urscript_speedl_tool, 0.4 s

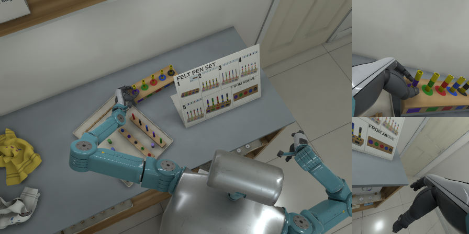R 501 1247 369, 0 100 0, 39 0 92, 96, tips 15 -12 123, 21 106 124, 4 106 125. L -203 1317 676, 63 52 58, 67 0 -74, 11, tips 15 -28 124, 16 -64 125, 6 -45 65. Base. Camera 1384, 0 93 38, 100 0 0

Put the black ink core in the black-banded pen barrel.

speedl(in_tool([0.000, 0.000, 0.000, 0.00, 0.00, 0.00]), a=5) # right
rq_move(0) # right
set_thumb([0.000, 0.000, 0.000]) # right
set_index([0.000, 0.000, 0.000]) # right
set_middle([0.000, 0.000, 0.000]) # right
speedl(in_tool([0.035, 0.012, -0.061, -0.20, -0.23, 0.35]), a=5) # left
rq_move(222) # left
set_thumb([0.000, 0.000, 0.000]) # left
set_index([0.000, 0.000, 0.000]) # left
set_middle([0.000, 0.005, 0.012]) # left
set_base([0.000, 0.000, 0.000])
